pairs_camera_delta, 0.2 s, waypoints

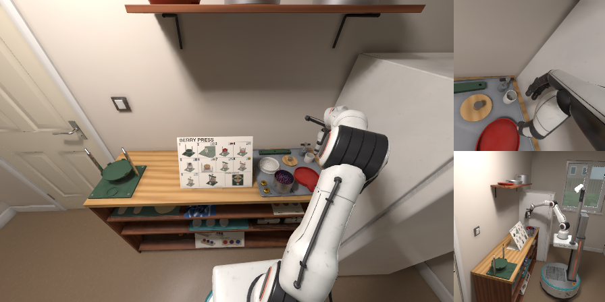R 539 -17 913, -1 77 64, 70 -45 55, 74, tips 21 19 177, 33 114 178, 9 114 178, -14 57 94, -31 56 85. Base. Camera 775, 0 -76 -65

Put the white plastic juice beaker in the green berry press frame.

position x=+11 y=-5 z=+51 rotation rx=+0.9 ry=+2.9 rz=+1.2 grip=+1 thumb thumb_x=+0 thumb_y=+0 thumb_z=+0 middle middle_x=+0 middle_y=+0 middle_z=+0 ring ring_x=-1 ring_y=+0 ring_z=+0 little little_x=+0 little_y=+0 little_z=+0
